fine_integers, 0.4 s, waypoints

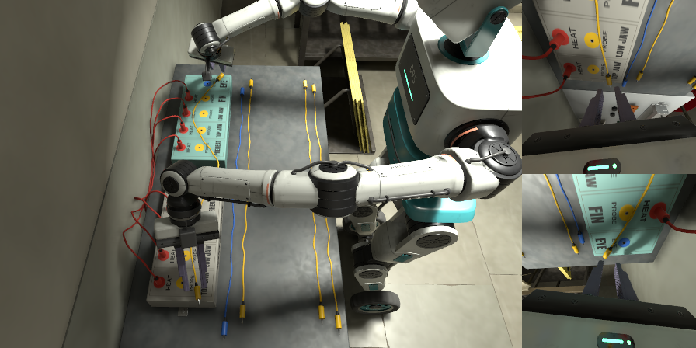R 635 -325 112, -1 -54 -84, 98 -17 10, 27. L 625 394 113, -6 54 -84, -97 -24 -8, 27. Base. Camera 474 661 971, 1 -55 -83, -100 -3 1
63474,-32484,11209,20543,16809,-5040,2666,62452,39351,11292,-21209,16248,5536,2726,0,0,0

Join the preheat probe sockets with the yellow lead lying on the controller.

63531,-32437,9873,19993,16840,-5360,2666,62472,39346,9928,-20723,16341,5803,2726,5,-3,0
